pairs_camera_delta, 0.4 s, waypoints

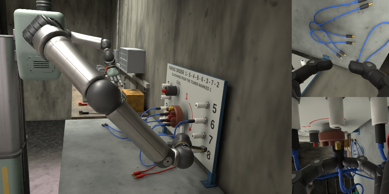R 153 173 1072, 11 -15 98, -4 99 15, 7, tips 0 -14 129, 23 88 141, 0 11 131, -23 82 143. L -197 -50 1655, 23 97 -5, -27 11 96, 24, tips 0 22 129, 23 -102 129, 0 -20 130, -23 -101 131. Base. Camera 602, 6 -97 -23

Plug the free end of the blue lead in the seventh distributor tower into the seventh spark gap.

R: position x=+2 y=-3 z=+1 rotation rx=+0.2 ry=+0.3 rz=-0.4 grip=-7 thumb thumb_x=+0 thumb_y=+19 thumb_z=-14 index index_x=+0 index_y=+0 index_z=+0 middle middle_x=+0 middle_y=-30 middle_z=-25 ring ring_x=+0 ring_y=-3 ring_z=+2 | L: position x=+0 y=-1 z=+0 grip=-1 thumb thumb_x=+0 thumb_y=+0 thumb_z=+0 index index_x=+0 index_y=+0 index_z=+0 middle middle_x=+0 middle_y=+0 middle_z=+0 ring ring_x=+0 ring_y=-3 ring_z=-3 | base forward=+0 left=+0 turn_left=+0.0
